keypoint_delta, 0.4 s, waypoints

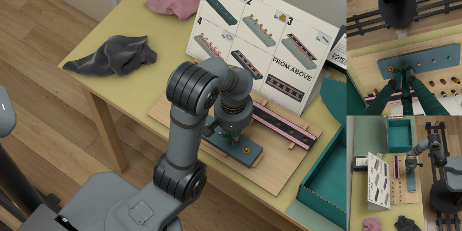R 49 1459 754, 1 100 1, -99 1 13, 11. Camera 2362, -7 86 50, 100 8 0

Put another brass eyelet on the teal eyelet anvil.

R500504500515501498485501502
